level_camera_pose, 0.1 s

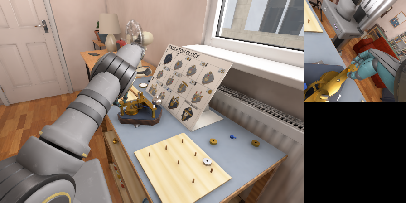R -128 336 577, 0 100 0, -68 0 -74, 22, tips 13 21 105, 20 56 105, 5 55 106. Base. Camera 428, 0 50 87, 100 -1 0
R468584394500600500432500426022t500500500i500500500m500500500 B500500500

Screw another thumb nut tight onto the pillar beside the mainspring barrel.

R468584394500600500430500429006t500500499i500495500m500496500
